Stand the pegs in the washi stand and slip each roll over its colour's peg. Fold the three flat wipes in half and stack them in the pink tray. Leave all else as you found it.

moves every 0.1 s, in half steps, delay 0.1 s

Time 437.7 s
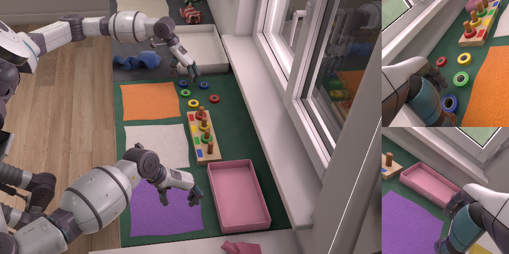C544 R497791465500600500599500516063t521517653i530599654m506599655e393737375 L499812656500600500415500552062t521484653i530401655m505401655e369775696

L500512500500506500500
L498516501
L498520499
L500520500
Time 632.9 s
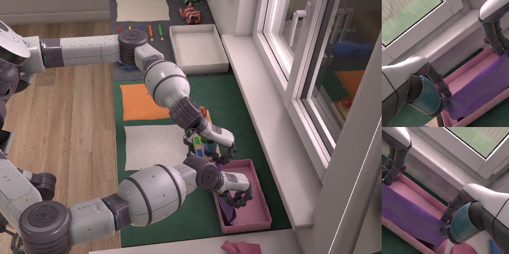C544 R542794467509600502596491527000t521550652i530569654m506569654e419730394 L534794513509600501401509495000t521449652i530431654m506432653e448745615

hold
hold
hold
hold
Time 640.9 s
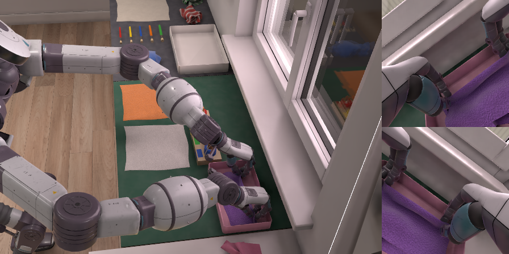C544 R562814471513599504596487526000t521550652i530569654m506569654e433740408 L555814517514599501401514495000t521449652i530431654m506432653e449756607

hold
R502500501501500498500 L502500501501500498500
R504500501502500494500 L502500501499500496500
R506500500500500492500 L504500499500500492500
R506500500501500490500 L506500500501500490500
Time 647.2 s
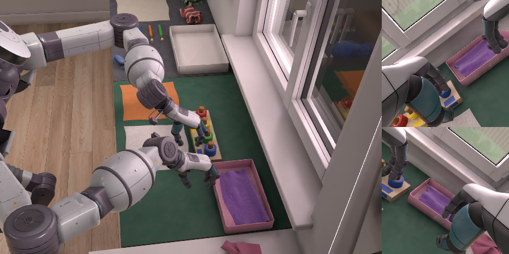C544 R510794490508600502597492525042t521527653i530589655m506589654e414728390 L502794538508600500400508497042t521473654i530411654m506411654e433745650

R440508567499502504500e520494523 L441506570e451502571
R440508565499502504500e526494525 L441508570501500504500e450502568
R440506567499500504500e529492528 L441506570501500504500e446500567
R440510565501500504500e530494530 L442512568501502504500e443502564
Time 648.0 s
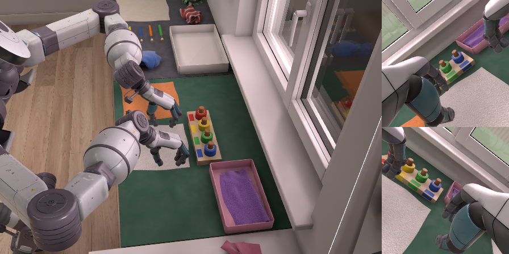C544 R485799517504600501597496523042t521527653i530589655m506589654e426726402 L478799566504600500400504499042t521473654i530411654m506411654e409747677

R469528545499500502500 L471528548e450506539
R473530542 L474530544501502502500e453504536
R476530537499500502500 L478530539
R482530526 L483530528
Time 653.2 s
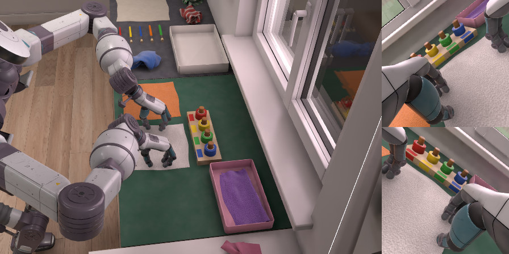C544 R476818530501600500597499523033t521530653i530583654m506584654e436735412 L470818579501600500400501499033t521469654i530416654m506416654e397755686

R506502502
R504502501500500500500t501504499 Lt501498499
Rt501504500
Lt501497500
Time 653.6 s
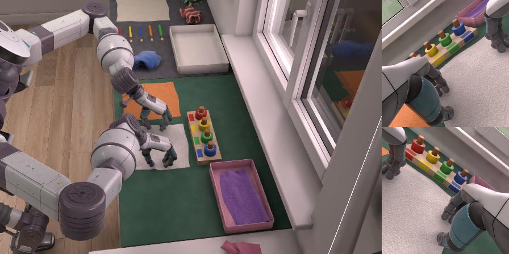C544 R477818530501600500597499522030t522533653i530583654m506584654e436735413 L471818579501600500400501499032t521469653i530416654m506416654e397755686

Rt500502500
Rm500499500
R504502501t499500500 L504502501
R508502502t500503500i500499500 L506502500m500499501
R508504502t500507499i500496500m500499500 L508502500
R508504502t500509498i500495499m500498499 L508504500
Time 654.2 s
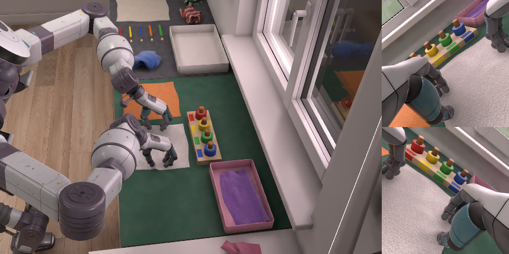C544 R478818530501600500597499522029t522534653i530583654m506583654e436735413 L471818579501600500400501499031t522468653i530416654m506416654e397755686

Rt500501500i500499500m500498500
Rt500499500m500500501
Rt500502500i500499500m500499500 Lt500498500m500497500
Rt501506499i500496499 Lm500497501
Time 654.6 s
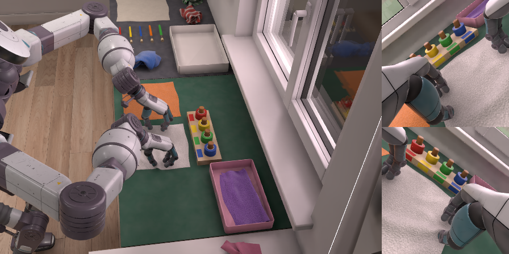C544 R478818530501600500597499522023t521538653i530581654m506582654e436735413 L472818579501600500400501499031t522468653i530416654m506417654e397755686

Rt501508498i500495499m500498499
Rt501509498i500495499m500497499
hold
R502502499t500505499i500497500m500498500 L502504501
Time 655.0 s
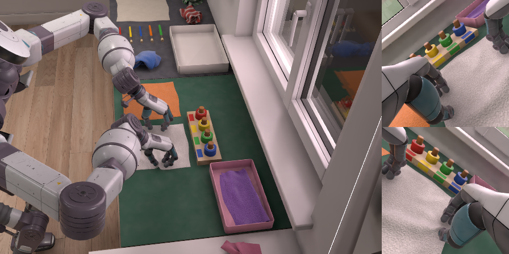C544 R478818530501600500597499522012t523545651i530575653m506579653e436736413 L472818579501600500400501499032t522469653i530416654m506416655e397755686

Rm500498500
Rt499503499i500498499
Rt499503500i500497500m500498500
R500502500i500498500
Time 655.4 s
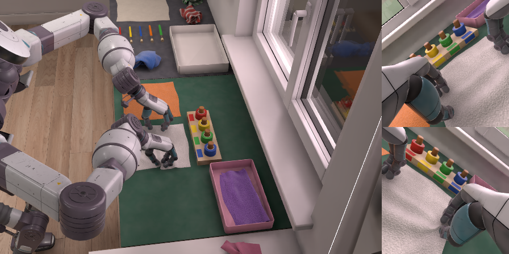C544 R478818530501600500597499522006t523549650i530573653m506577653e436736413 L472818579501600500400501499032t522469653i530416654m506416655e397755686

Ri500498500m500498500
Rt499500500
Rt499497501i500499500
Rt499496502i500501501m500500501
Rt499495502
Lm499498500
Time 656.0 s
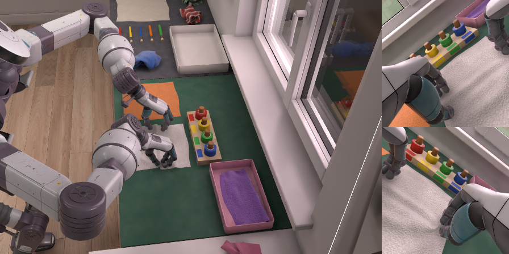C544 R478818530501600500597499522005t522548652i530572654m506575654e436736413 L472818579501600500400501499032t522469653i530416654m505415654e397755686

hold
Lt499497499
R502504501t499496501i500501500
R504502501501500498500t499493501i500503500m500502500 L504504501501500498500
R506502502t499490501i500506500m500504500 L506502500
R506502502t500490501i500506500m500505500 L508502500t500498500m501499501
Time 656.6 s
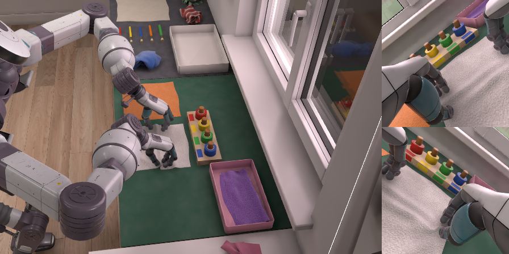C544 R479818530502600500598498522012t521544652i530575654m506577654e436736413 L472818579501600500400501499032t521468653i530416654m505415654e398755686

R506502502t500491501 L508502500
R506502502t500492501 L508502500
Rt500493501e501496502 L506502502501500498500
Rt500493501 Lt500499500
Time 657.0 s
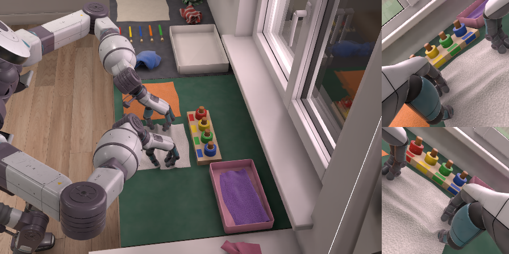C544 R480818531502600500597498522022t521538652i530579654m506580654e437735414 L474818579501600500400501499031t521467653i530416654m506415655e398755685

R500502500501500498500
hold
Rt500495502
Rt500501501i500498501m500498501 L502502501
R502504501t500501500i500500501m500500501 Lm499500500
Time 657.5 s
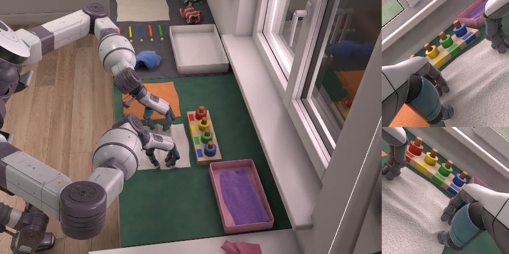C544 R480818531503600501597497522024t521536653i530579654m506580654e437735414 L474818580502600500400502499031t521467653i530416654m506415655e398755685

R504504501t500507498i500495499m500497499 L504502499t501500500
R506504502t500502500i500498500m500499500 L506504500
R508504500t500507499i500495499m500497499 L506504500
R506504500t501512497i500493498m500496499 L506504500
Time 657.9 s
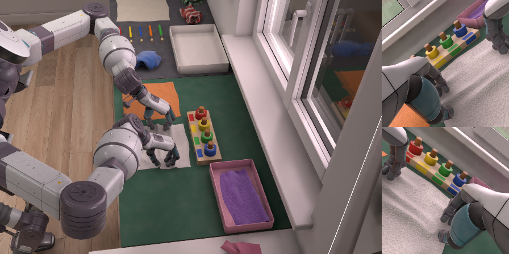C544 R481818531502600501597498522019t521538653i530576655m506578654e437735414 L474818580502600500400502499033t521469653i530416654m505415655e398755685

R506504502t501515496i500491497m500495498
Rt500495501i500505501m500501501 Lm501501500
Rt499489503i500508502
Rt499490503m500503501 Lt501496500
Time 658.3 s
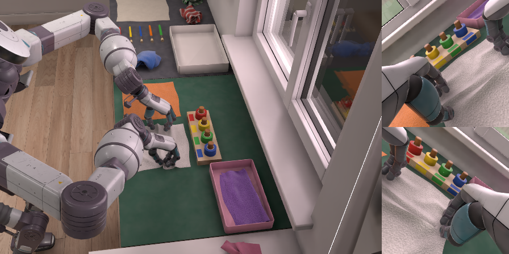C544 R482818531503600501597497522008t522546651i530573653m506575654e437736414 L475818580501600500400501499034t521471653i530416654m506416655e398755685

Rt499493502 Lt501495500
R501504498
Rt500494501 L502504501t501495499
Rt499494501 Lt501495499
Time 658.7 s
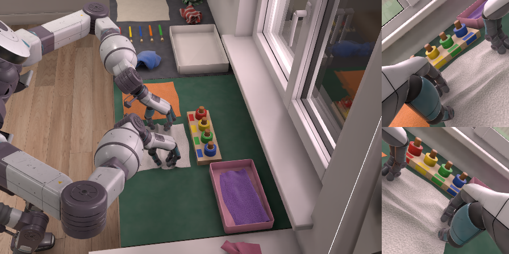C544 R482818531503600501597497522016t522541653i530577654m506577654e437736414 L475818580501600500400501499032t521469654i530416654m506416655e398755685

Rt499493501 Lt501494499
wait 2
Rt499494501
hold
R498502499t499494501 L502500501
R498498499 L502496501
R500494500t499494501 L502492499t500499499
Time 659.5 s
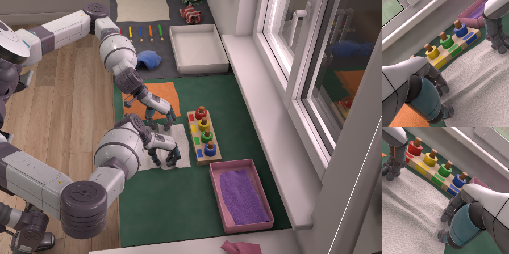C544 R482818531503600501597497522020t521536653i530577654m506577654e437735414 L475818580502600500400502499028t522465653i530416654m506416655e398755685

R500490500t499497501 L501488498t499503500
R500490500t500503500
Rt501505499
R500500500 L500500500
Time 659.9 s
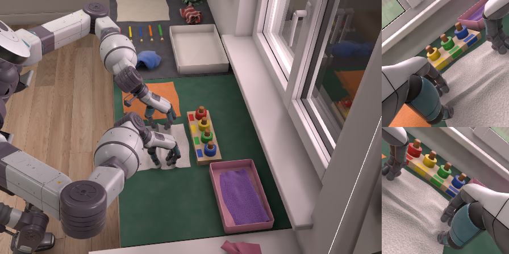C544 R482816531503600501597497522021t521536654i530577654m506577654e437735414 L475816579502600500400502499031t521467653i530416654m506416655e398754685

Lt500501500
Rt500501500
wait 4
Rt500499500i500502500m500502500 L498500501t500501500i500499500m500498500e499492502
R498498499499500502500t500495500i500505500m500505500e500492500 L498498501t500505500i500495500m500495500
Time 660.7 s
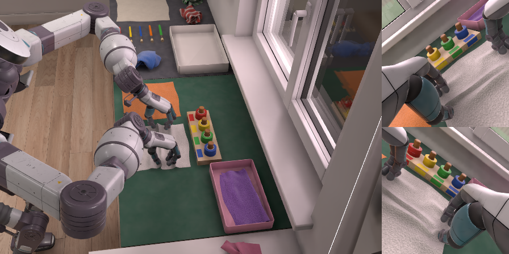C544 R482816531503600501597497522018t521539653i530577654m506577654e437735414 L475816580502600500400502499032t521468653i530416654m506416655e398754685

Rt500492500i500508500m500508500e500490500 Lt500508500i500492500m500492500
R498496499499500502500t500490500i500510500m500510500 L498498501t500510500i500490500m500490500
Rt500489500i500511500m500511500 Lt500511500i500490500m500490500
R501498498t500489500i500511500m500511500 L500498500499500502500i500493500
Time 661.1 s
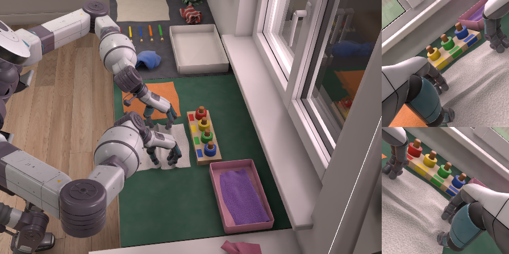C544 R481816531501600500598499522038t521529653i530587654m506587654e437733414 L474816580502600500400502499051t521477653i530406654m506406655e398753685

R499498498499500502500t500489500i500510500m500510500 L498498499t500504500
L498498501
R498498499499500502500 L498498501
R498498499 L498498501
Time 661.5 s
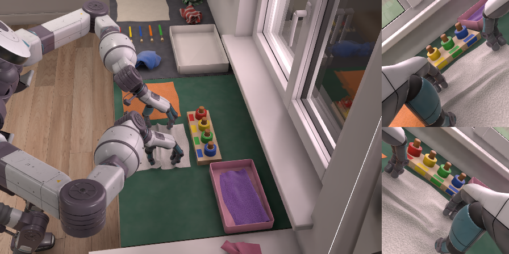C544 R481815531500600500598500522061t521517653i530599654m506599654e436733414 L474816580501600500400501499062t521483653i530401654m506401655e398753686

R498496499499500502500
L499498502499500502500
L500498500
hold
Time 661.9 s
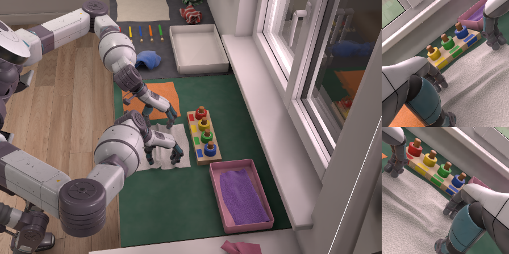C544 R481815530499600500598501522062t521517653i530599654m506599654e436733414 L474815580500600500400500499062t521483653i530401654m506401655e398753686

hold
hold
R500504500 L500504500
R500508500 L500508500
R500512500 L500512500
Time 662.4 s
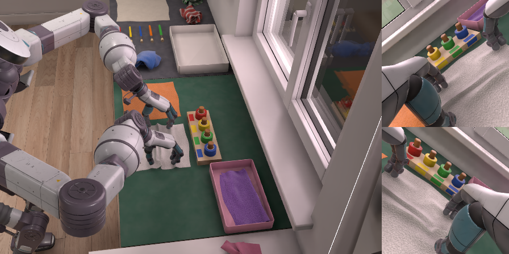C544 R481815530499600500598501522062t521517653i530599654m506599654e436733414 L474816580500600500400500499062t521483653i530401654m506401655e398753686

R500512500 L500512500
R500512500 L500512500
R500510500 L500510500
hold
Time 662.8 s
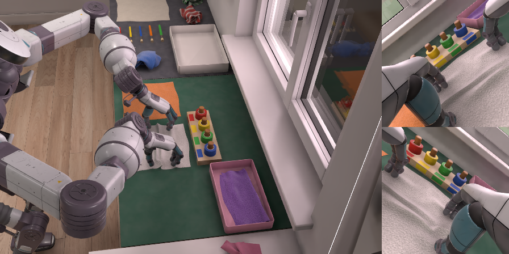C544 R481818530499600500598501522062t521517653i530599654m506599654e437735414 L474818580500600500400500499062t521483653i530401654m506401655e398754686

hold
R498502499t500504500i500498500m500499500 L496502501t500497500i500502500m500502500
R494502498t500507500i500495500m500495500 L494502500t500494500i500505500m500505500
R492500498m500492500 L492502500
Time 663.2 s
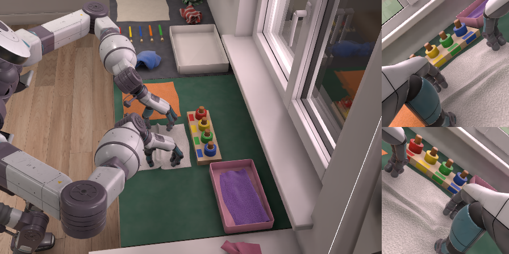C544 R480818530500600500598501522060t521518653i530598654m506599654e437735414 L473818580500600500400500499059t521481653i530402654m506402655e397754686

R490502497t500505500i500495500m500495500 L492502500t500496500i500505500m500505500
R492502500t500504500i500495500m500496500 L491502501t500496500i500505500m500505500
R494502500t500503500i500495500m500496500 L494502500t500497500i500505500m500505500
R496502499i500498500m500498500 Lt500502500i500499500m500501499
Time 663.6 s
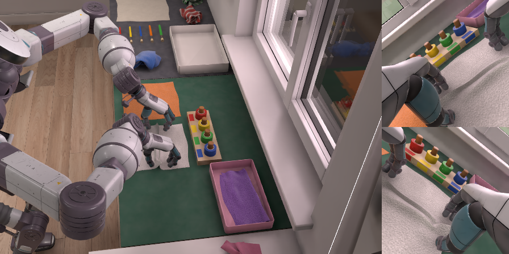C544 R479818530499600500598501522046t521525653i530591654m506593654e436735413 L472818580500600500400500499047t521475653i530409655m506408655e397755686

Rt501507499i500496500m500497500 L498502499t500497500i500503500m500502500
Rt501511498i500493499m500496499 Lt501492499i500506499m500503499
Ri500493499m500495499 Lt501489499i500508499m500505499
Ri500494499m500496499 Lt501490499i500507499m500505499
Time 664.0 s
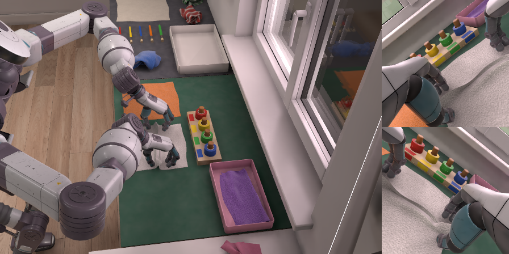C544 R478818530499600500597501522033t522534652i530586654m506588654e436735413 L471818580500600500400500499039t522471653i530413654m506411654e397755686

Rt500500501i500498500 Lt500494499i500505499
R500500500t500498501m500499501 Lt499499500i500502500m500503500
Rt500497501m500499501 Lt499502500
Lt499503501
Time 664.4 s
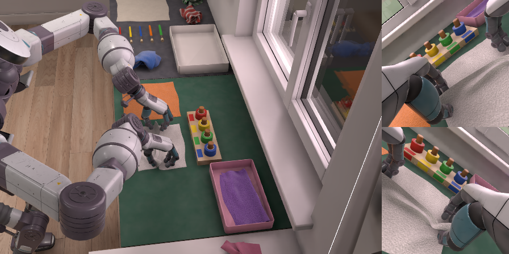C544 R478818530499600500598501522029t522535652i530584654m506586654e436735413 L471818580500600500400500499027t522464652i530418654m506416654e397755686

Rm500499500 Lm500501501
Rt499498500 Lt500502501i500499501
Ri500501500
Lm500501500
Li500501500
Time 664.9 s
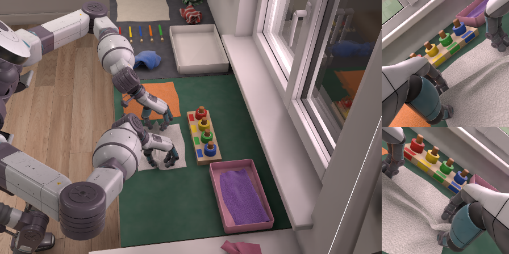C544 R478818530499600500598501522032t521533653i530584654m506585654e436735413 L471818580500600500400500499029t522467653i530418654m506417654e397755686

Rt500499501
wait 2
L498502499t500499500m500502500
R498502499t500504499i500497500m500498500 L496502501t500495499i500503499m500503499
R494502498t501508498i500494499m500496499 L494502500t501491498i500506499m500504499
R494502498t501510498i500493499m500496499e499494498 L494502500t501490498i500507499m500504499
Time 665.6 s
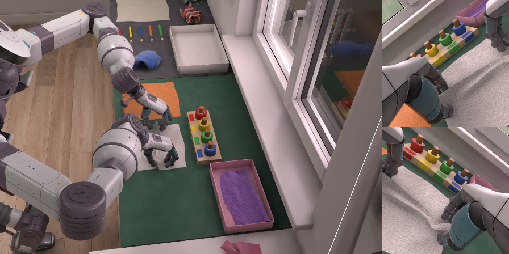C544 R478818530499600500597501522026t522537652i530582654m506584654e436735413 L471818580500600500400500499022t522463652i530421654m506419654e396755686

R494502498i500495499m500496499 L494502500i500505499m500504499
R494500498t500505499i500497500 L494502500t500495499i500504499
Rt500503499i500497500m500497500 Lt499499500i500502500m500503500
R496500499t500503500 L496500499t499502501i500500501
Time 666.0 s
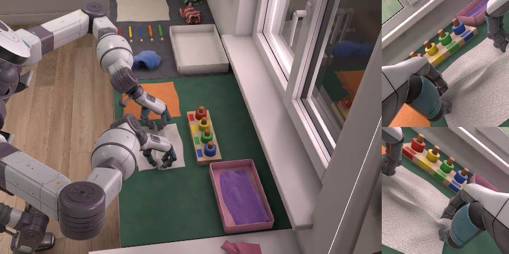C544 R477818529499600500598501522013t522544651i530576653m506580653e436735413 L470819580500600500400500499011t523455651i530426653m506422653e396755687

Rt500501500m500498500 Lt499504502i500498501m500501501
Rt499498501
Ri500501501m500499501 Lm500502500
Rt499496501i500502501 Lt500501500
hold
Rt500497501 Lt500502500
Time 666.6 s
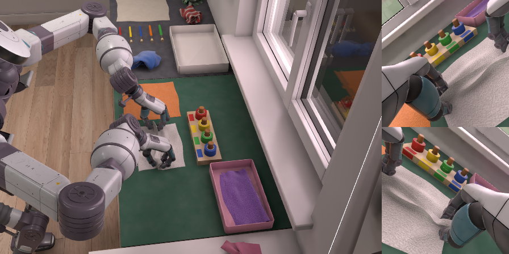C544 R476818529499600500598501522015t522542652i530576654m506578654e436735412 L469818580501600500400501499015t521459652i530424654m506423654e396755687

hold
Rt500498501i500501500
hold
hold
Rt500498500
hold
Lm500501500
Ri500501501 Lt500501501
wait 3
R504500501i500502500m500501500
